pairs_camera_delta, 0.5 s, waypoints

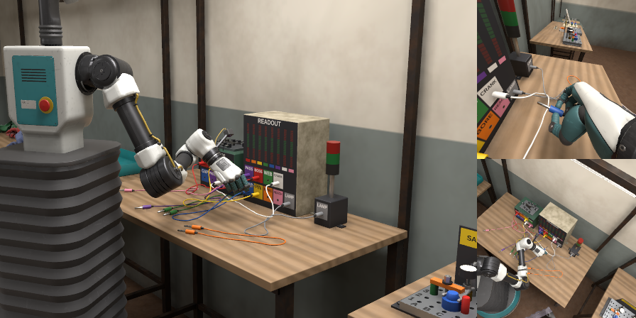R 17 110 1821, 42 80 43, 51 18 -84, 2, tips 18 34 106, 19 58 107, 6 46 63, -10 43 56, -22 42 51. Base. Camera 1435, 0 -98 -21

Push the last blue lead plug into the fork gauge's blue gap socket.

grip=-2 thumb thumb_x=+2 thumb_y=+7 thumb_z=-2 index index_x=+1 index_y=-7 index_z=-4 middle middle_x=+0 middle_y=+0 middle_z=+0 ring ring_x=+0 ring_y=+0 ring_z=+0 little little_x=+0 little_y=+0 little_z=+0 | base forward=+53 left=+133 turn_left=+5.6
